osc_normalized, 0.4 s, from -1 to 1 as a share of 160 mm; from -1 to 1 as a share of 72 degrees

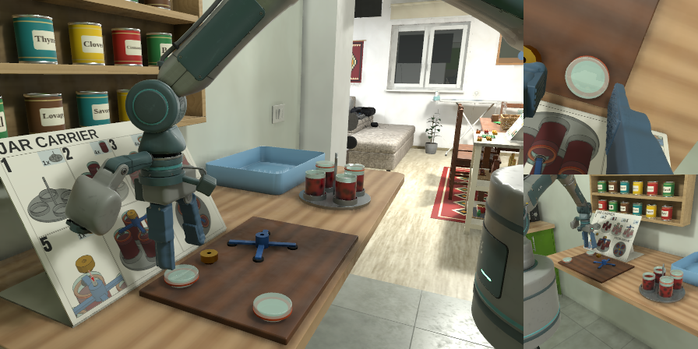R 669 192 68, 0 0 -100, 14 99 0, 67. Base. Camera 346 700 361, 29 -92 -25, -95 -30 0

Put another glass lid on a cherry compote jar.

[0.005, -0.005, -0.213, 0.000, 0.000, 0.000, -0.49, 0.000, 0.000, 0.000]
